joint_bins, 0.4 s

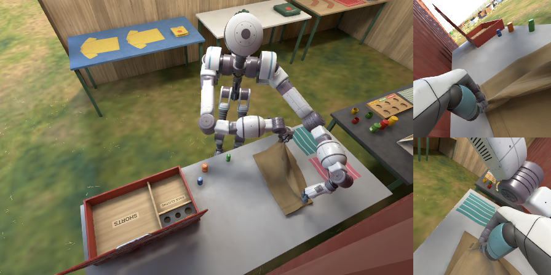R joints 94 -2 -83 97 85 -65 -23, 430 373 147, 0 0 -100, -45 89 0, 0, tips 17 53 151, 25 68 154, 6 68 154. L joints 78 46 -33 54 88 -83 -69, 828 507 96, 0 0 -100, -45 89 0, 0, tips 19 -57 151, 30 -64 154, 4 -67 155. Torso joints 468. Base. Camera 1449 -23 1369, -61 -9 -78, -16 99 0

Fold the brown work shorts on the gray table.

132 127 119 127 131 137 129 0 128 128 128 128 128 128 128 128 128 127 128 128 127 129 128 125 0 128 128 128 128 128 128 128 128 128 128 128 128 128
